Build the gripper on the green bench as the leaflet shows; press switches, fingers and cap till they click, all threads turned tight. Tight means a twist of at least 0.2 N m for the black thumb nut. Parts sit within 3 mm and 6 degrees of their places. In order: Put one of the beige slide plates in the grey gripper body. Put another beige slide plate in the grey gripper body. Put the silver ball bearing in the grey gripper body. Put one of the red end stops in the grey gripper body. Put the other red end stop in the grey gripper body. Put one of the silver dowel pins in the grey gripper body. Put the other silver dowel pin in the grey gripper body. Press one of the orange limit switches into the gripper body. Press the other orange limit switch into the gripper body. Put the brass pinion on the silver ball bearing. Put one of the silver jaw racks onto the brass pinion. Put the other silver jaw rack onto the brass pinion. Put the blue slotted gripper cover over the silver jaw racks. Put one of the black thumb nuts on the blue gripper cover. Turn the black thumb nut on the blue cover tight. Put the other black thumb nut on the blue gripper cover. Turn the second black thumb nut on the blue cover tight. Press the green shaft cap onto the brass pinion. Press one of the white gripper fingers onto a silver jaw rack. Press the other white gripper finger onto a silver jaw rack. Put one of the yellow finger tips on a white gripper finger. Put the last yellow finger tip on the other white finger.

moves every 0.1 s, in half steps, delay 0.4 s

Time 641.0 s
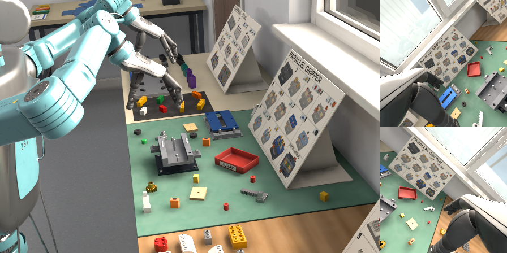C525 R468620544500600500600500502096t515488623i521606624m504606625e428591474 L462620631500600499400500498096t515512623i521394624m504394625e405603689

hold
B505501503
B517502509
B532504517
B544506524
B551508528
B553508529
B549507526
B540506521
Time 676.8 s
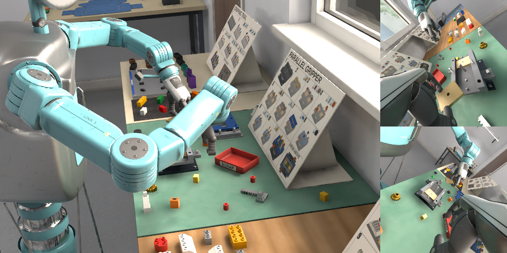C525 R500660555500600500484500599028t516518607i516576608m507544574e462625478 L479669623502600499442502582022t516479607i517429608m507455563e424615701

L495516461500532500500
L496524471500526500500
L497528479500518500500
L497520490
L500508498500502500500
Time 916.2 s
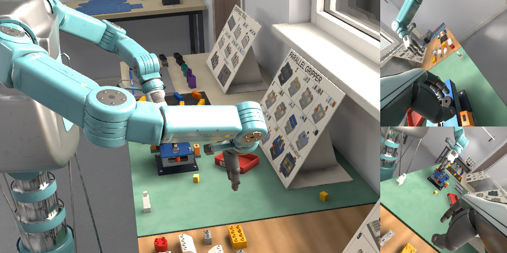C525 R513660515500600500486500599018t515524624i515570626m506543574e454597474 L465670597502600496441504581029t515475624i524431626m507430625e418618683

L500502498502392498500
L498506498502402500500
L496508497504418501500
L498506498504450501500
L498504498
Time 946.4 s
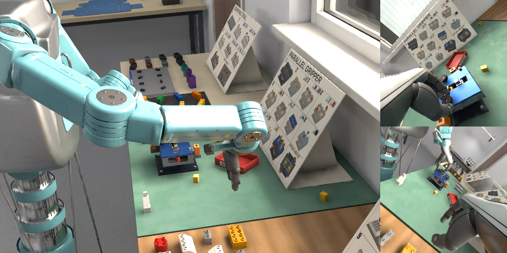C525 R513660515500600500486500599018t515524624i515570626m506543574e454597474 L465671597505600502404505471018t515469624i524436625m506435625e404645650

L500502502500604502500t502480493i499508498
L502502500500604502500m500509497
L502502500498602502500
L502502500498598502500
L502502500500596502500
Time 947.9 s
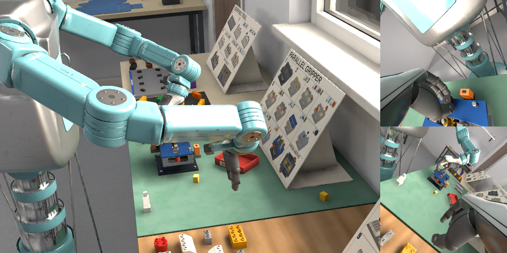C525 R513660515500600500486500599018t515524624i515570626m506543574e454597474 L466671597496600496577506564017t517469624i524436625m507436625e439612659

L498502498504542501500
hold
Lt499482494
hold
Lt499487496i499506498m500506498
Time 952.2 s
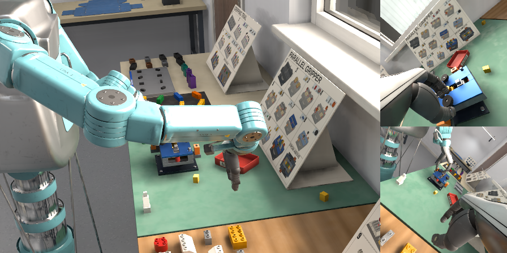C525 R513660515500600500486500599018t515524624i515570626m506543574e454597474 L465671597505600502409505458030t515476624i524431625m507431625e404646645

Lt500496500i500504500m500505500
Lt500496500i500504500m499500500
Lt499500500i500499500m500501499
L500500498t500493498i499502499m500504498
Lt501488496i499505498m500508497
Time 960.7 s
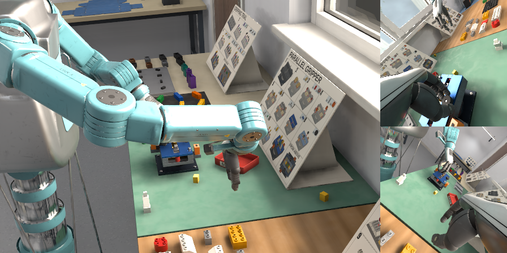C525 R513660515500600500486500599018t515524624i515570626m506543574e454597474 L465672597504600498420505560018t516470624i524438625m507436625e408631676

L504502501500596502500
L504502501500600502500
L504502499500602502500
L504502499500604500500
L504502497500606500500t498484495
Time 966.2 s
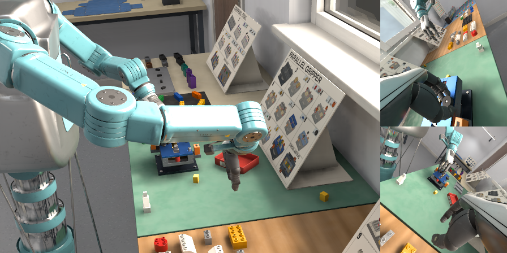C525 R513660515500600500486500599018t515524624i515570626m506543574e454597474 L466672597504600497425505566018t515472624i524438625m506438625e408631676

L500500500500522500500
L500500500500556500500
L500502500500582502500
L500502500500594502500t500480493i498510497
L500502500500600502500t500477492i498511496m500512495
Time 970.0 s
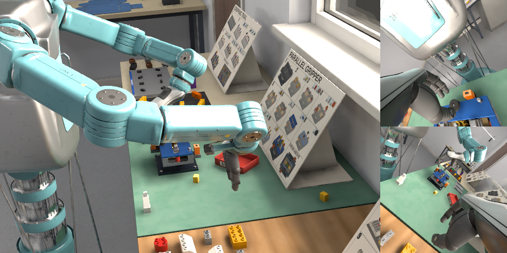C525 R513660515500600500486500599018t515524624i515570626m506543574e454597474 L466665597495600497583506556032t515477625i524430625m507429625e440611657

L461514580500472500500t501490498i500505499m500505499
L458528587500470500500t501500500i500499500m500501500e431506596
L458538587500470502500t500495499i500502499m500502499e426502585
L459546583500472502500t499506502i500499501m500499501
L461552580500472500500t499504501
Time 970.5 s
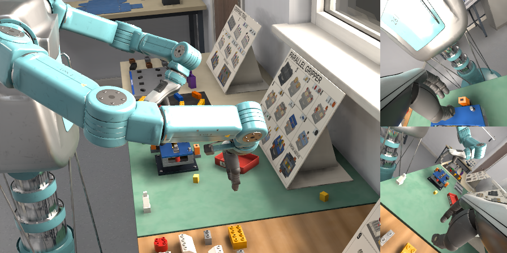C525 R513660515500600500486500599018t515524624i515570626m506543574e454597474 L461662607497600497576505565026t515473624i524431625m507431625e432611673

L464558572500476500500
L472556557500480500500
L483550534500488500500
L492536517500494500500
L497516506
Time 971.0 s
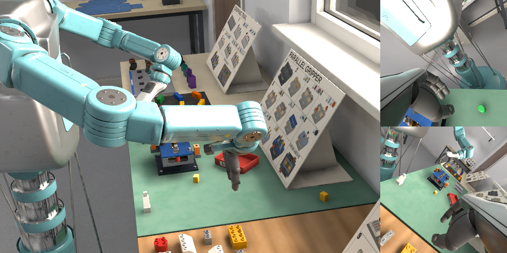C525 R513660515500600500486500599018t515524624i515570626m506543574e454597474 L450674629498600496555505583025t515473624i524432626m507432625e412612692

L500504502
hold
L500500500
L500506500
L500520500
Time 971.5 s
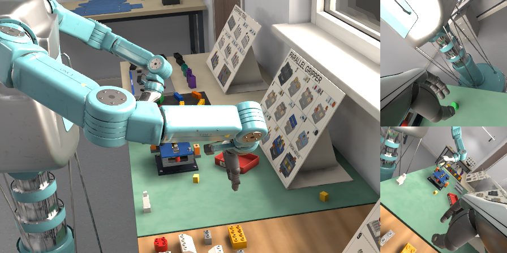C525 R513660515500600500486500599018t515524624i515570626m506543574e454597474 L447683636498600495548505587026t515474624i524433626m507432626e407614693

L500530500
L500530500
L500520500
L500510500
hold
hold
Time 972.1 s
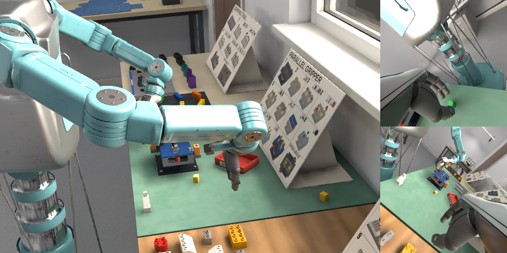C525 R513660515500600500486500599018t515524624i515570626m506543574e454597474 L447688636498600495548505587026t515474624i524433626m507432626e407616692

Lt500495500i500506500m500506500
hold
L498502500500500502500t500495500i500506500m500506500
L498502498t500495500i500506500m500506500
Lt500495500i500506500m500506500
Lt500494500i500506500m500506500
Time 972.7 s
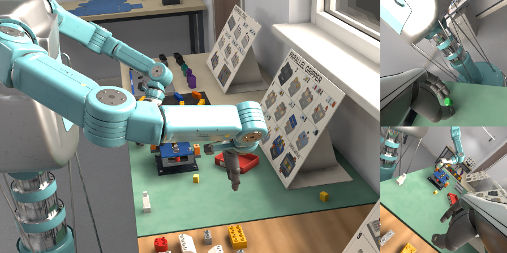C525 R513660515500600500486500599018t515524624i515570626m506543574e454597474 L447690636498600496548505587022t515473625i524435626m507435626e407616691

Lt500494499i500507499m500506499
Lt500495499i500503499m500502499
Lt501488496i499504498m499504497
Lt502482494i498506497m499507496
L500494500t502480493i498508497m499508496
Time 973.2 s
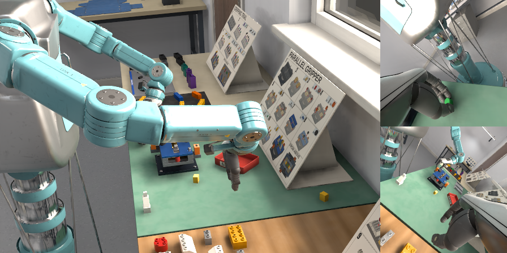C525 R513660515500600500486500599018t515524624i515570626m506543574e454597474 L447689636497600496548505587010t515469625i524443626m507443626e408617691

L500478500i498510496m499509496
L500464500t502483494
L500460500i497510496
L500466500
L500482500
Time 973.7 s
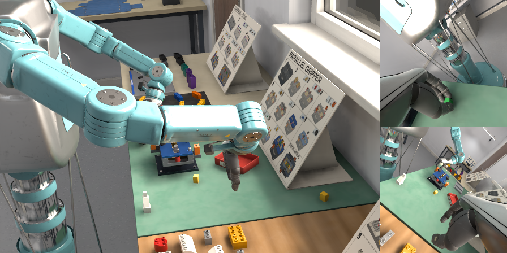C525 R513660515500600500486500599018t515524624i515570626m506543574e454597474 L447689636497600496548505587007t515466624i525444626m506444625e408616692

hold
hold
L512480483500492500500e510490501
L527458465500482500500
L541444447500474500500
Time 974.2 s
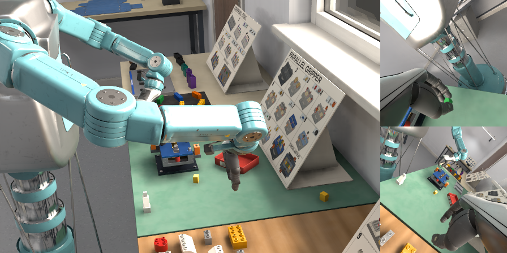C525 R513660515500600500486500599018t515524624i515570626m506543574e454597474 L447681636497600496548505587006t515466624i524444625m505445625e407613694

L549442434500468500500
L554446426500462500500
L554454424500460500500
L555462423500462500500
L556472425500462500500
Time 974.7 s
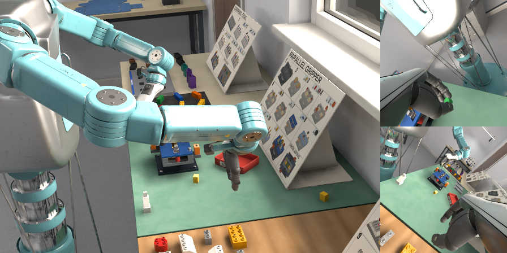C525 R513660515500600500486500599018t515524624i515570626m506543574e454597474 L453672628498600495535505594006t515466624i524444625m505445625e412611692

L554488428500462500500e541504461
L547504434500466500500e536506460
L535522452500476498500
L520532472498486498500
L507526491
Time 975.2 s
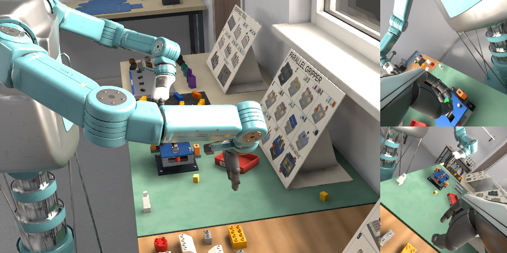C525 R513660515500600500486500599018t515524624i515570626m506543574e454597474 L468662607499600496500504600006t515466624i524444625m505445625e423612683

L502510498500498500500
hold
Lt501483494m500507497
L500500502500500498500
L500504502
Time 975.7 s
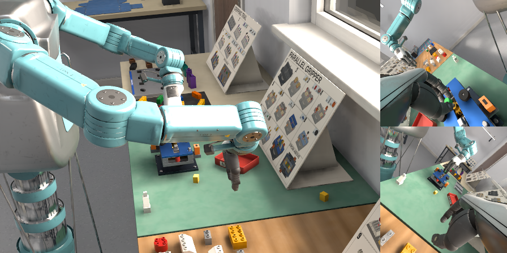C525 R513660515500600500486500599018t515524624i515570626m506543574e454597474 L475667598500600495485505599006t515466624i524444625m505445625e426615677

L498508502500500498500
L500510500
L500508500
L500508500
L500508500
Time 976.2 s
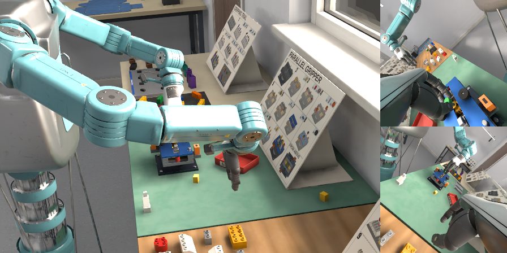C525 R513660515500600500486500599018t515524624i515570626m506543574e454597474 L475667599500600496484504599006t514466624i524444625m506444625e426615677

L500506500
hold
hold
hold
L500506500t502477492i497513495m500511495
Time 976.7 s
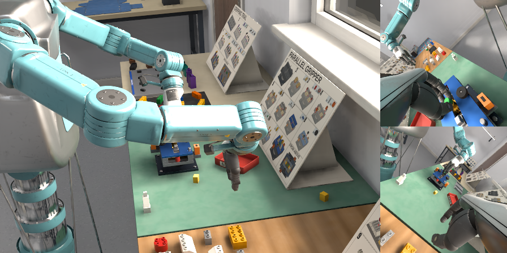C525 R513660515500600500486500599018t515524624i515570626m506543574e454597474 L475669599501600496484505599006t514466624i524444625m506444625e426616677

L500510500t503476490i497514494m500511494
L500512500500500498500
L498514500
L498518502
L500520502
L500518502
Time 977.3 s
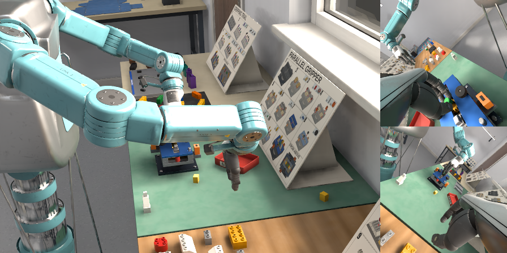C525 R513660515500600500486500599018t515524624i515570626m506543574e454597474 L475670598501600495484505599006t514466624i524445625m506444625e425617677

hold
hold
L498508500
L498502500
L500496500
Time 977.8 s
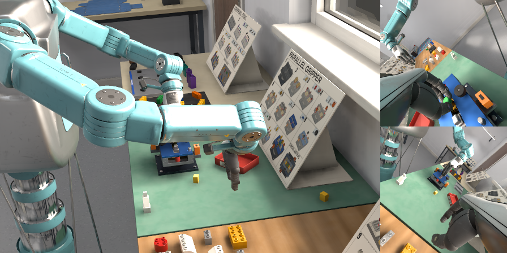C525 R513660515500600500486500599018t515524624i515570626m506543574e454597474 L475671598502600495484505599005t514465624i525445625m506445624e425617677

L500492500
L500492500
hold
hold
Lt502488496i498507497m500506497
Lt500501500i500501500m500501500
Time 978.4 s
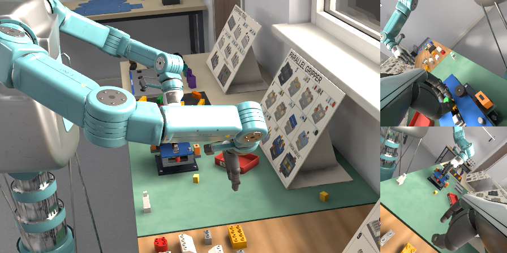C525 R513660515500600500486500599018t515524624i515570626m506543574e454597474 L475671599501600496484504599005t514465624i525445625m506444625e425617677

Li500499500m500499500
Lt500501500i500499500m500498500
Lt500501499i500498499m500498499
Lt500502499i500497499m500497499
Lt501505500i500492500m500493500
Li499493501m500494500
Lt501501501
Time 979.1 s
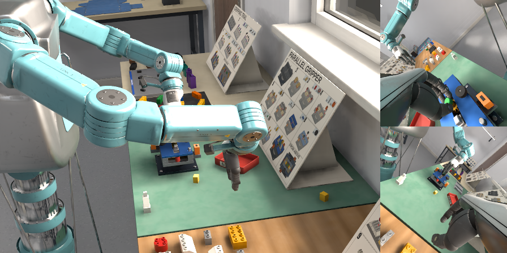C525 R513660515500600500486500599018t515524624i515570626m506543574e454597474 L475670598502600496484505599010t514468624i526443625m506442626e425617677

Lm500499500
L500494500i499500500
L500484500
L500474500
L500468500
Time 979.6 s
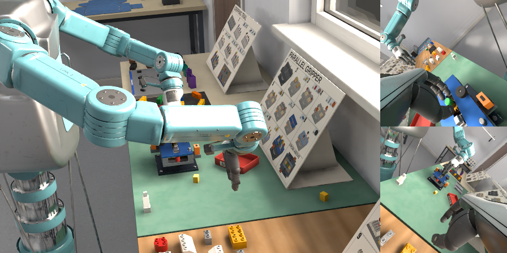C525 R513660515500600500486500599018t515524624i515570626m506543574e454597474 L475670599502600496484505599021t514472624i525436626m506435625e425617677

L500474500
L500488500
hold
L500500500
hold
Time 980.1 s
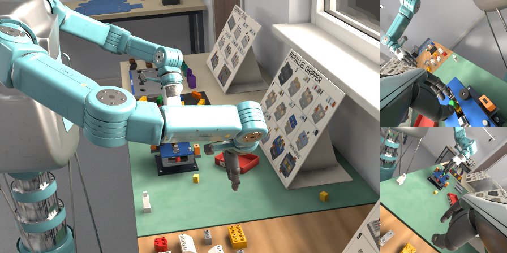C525 R513660515500600500486500599018t515524624i515570626m506543574e454597474 L475664598502600496484505599020t515471624i524436626m506435625e426614678

R494498503500496500500t500501501i500499500 L503490504
R483496506500486500500 L510472515
R472494510500476500500t500501500 L520462533
R464492515502470500500 L533462553502500500500
R459492517502466500500 L545470569504500503500
R457494519502464500500 L551480575
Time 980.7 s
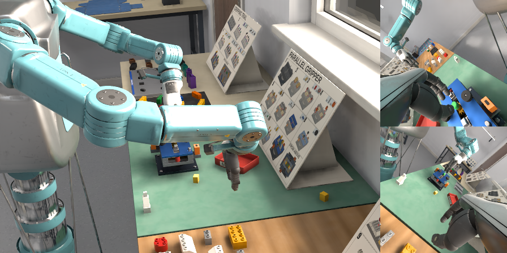C525 R512660516500600500484500599018t515524624i515570626m506543574e454597474 L475662599502600496484504599020t515471624i524436626m506435625e426613679

R455496518500464502500 L552490578504500503500
R455498518500464502500 L554498580
R455500518502464502500 L551508575504500501500
R455500518502464502500 L545520569
R455500518502464502500 L535526553504500501500
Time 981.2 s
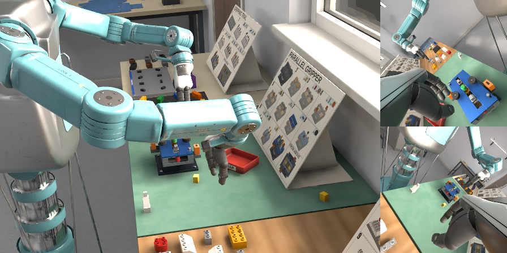C525 R502658520500600501456499590017t515525624i515570626m506543574e453597473 L486654615501600497485503599020t515471624i524436626m506435625e428607682

R457502519500464502500 L522530533
R457504519500464502500e505498507 L510524515
R455504518502464502500 L503512504
R455506518502464502500
R455508518502464502500
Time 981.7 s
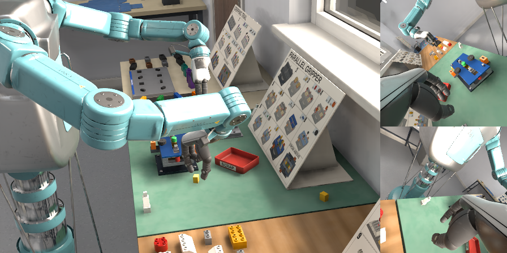C525 R490658525499600501429498570017t515525624i515570626m506543574e453598473 L497658633500600500485500599020t515471624i524436626m506435625e431606679

R455508518500464500500
R455510518500464500500
R457512519500464502500 L500500500
R457514519500464502500
R457516519500464502500
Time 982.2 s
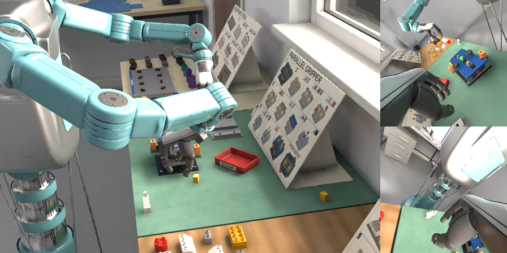C525 R478660530497600501409497542017t515525624i515570626m506543574e454599475 L498660634500600500485500599020t515471624i524436626m506435625e431606679

R455518518500464502500
R455524516502464502500e507510521
R457532517502466502500
R468538514500474502500
R476540511500482502500
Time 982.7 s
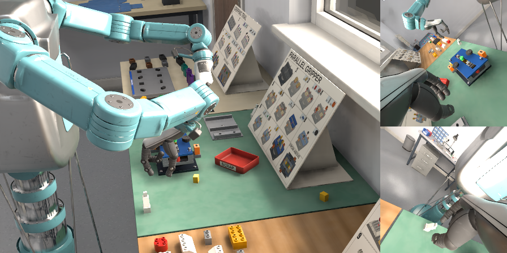C525 R466663534496600500401496510017t515525624i515570626m506543574e455603480 L498660634500600500485500599020t515471624i524436626m506435625e431606679

R487532506500490500500
hold
L500500500
hold
hold
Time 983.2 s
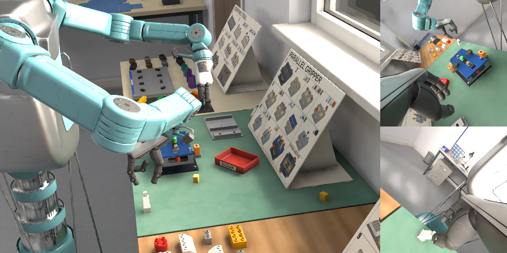C525 R457673538495600499401494485017t515525624i515570626m506543574e456607485 L498660634500600500485500599020t515471624i524436626m506435625e431606679

R502516500
R502532500
R500540500
R500540500
R500534500
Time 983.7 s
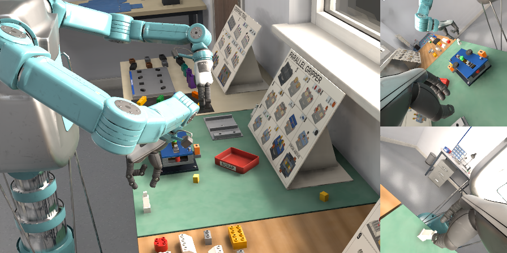C525 R457675538495600499401495485017t515525624i515570626m506543574e456608486 L498660634500600500485500599020t515471624i524436626m506435625e431606679

R498526500
hold
R500504500
hold
hold
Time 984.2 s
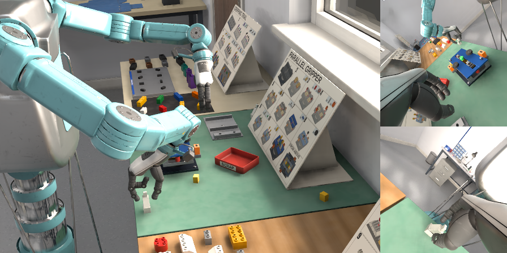C525 R457684538495600499401495485017t515525624i515570626m506543574e455612488 L498660634500600500485500599020t515471624i524436626m506435625e431606679

Rt500502500i500496500
Rt500504500i500494500
Ri500494500
Rt500504500i500494500
Rt500504500i500494500
Rt500504500i501494500
Rt500504500i501493499
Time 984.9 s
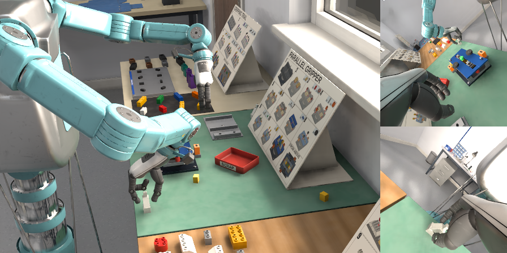C525 R457685538495600499401495485013t515527624i515566626m506543574e455612488 L498660634500600500485500599020t515471624i524436626m506435625e431606679

Rt500499500i500498499
Rt500506498i501492497m500500499
Rt501513496i502487495m500500497
R500498500t502518494i503484494
R500484500m500500497
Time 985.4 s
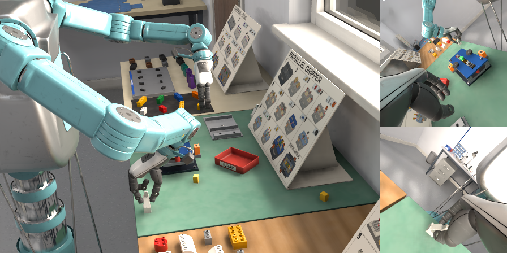C525 R457685538495600499401495485005t515531625i516559626m506544574e455612488 L498660634500600500485500599020t515471624i524436626m506435625e431606679

R500468500m500500497
R500460500m500500497
R500460500i502484494m500500497
R500474500
Rm500500497
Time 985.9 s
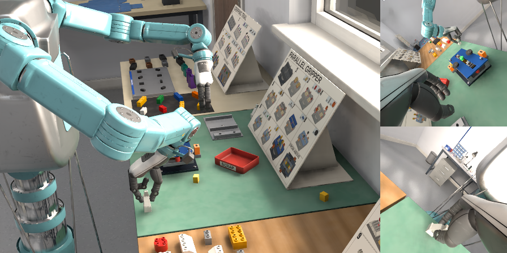C525 R457682538495600499401495485004t515532624i517557625m506544571e455611487 L498660634500600500485500599020t515471624i524436626m506435625e431606679

hold
hold
R508488519m500500497e514492516
R515472542
R522462563
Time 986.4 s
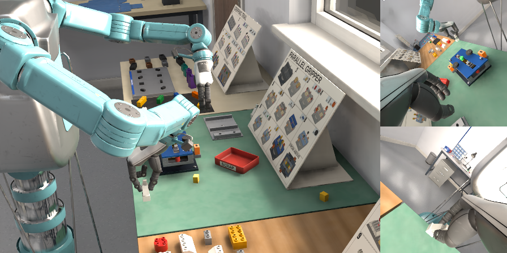C525 R457676538495600499401495485004t515532624i516557625m506544567e456609486 L498660634500600500485500599020t515471624i524436626m506435625e431606679

R526458576500502498500m500501498
R529456583
R529458585
R531460589498500498500
R530466591
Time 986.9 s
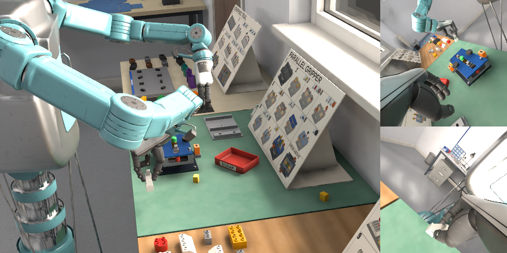C525 R461670548495600499401495485004t515532624i516557625m506544564e461607496 L498660634500600500484500599020t515471624i524436626m506435625e431607679

R530472591e511476598
R532478591500502498500e503474601
R529492587e492478604
R524506576e485480599
R518520549e484486575 Le501494504
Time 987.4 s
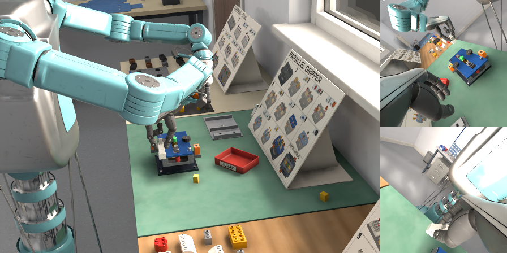C525 R469659572496600498401496486004t515532624i516557625m506545563e466602520 L498660634500600500485500599020t515471624i524436626m506435625e431607679

R511528526501500496500e486498545
R505522509
hold
hold
hold
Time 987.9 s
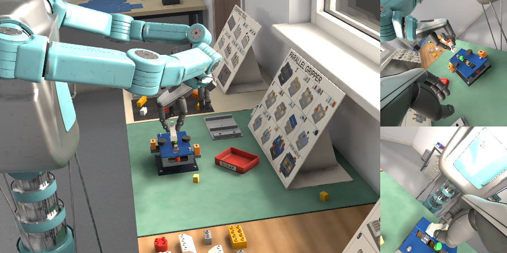C525 R475660590496600498401496487004t515532624i516557625m506545563e463598543 L498660634500600500484500599020t515471624i524436626m506435625e431606679

R500504502
R502510502502500502500
R500512502
R500510500500500500500
R500508500
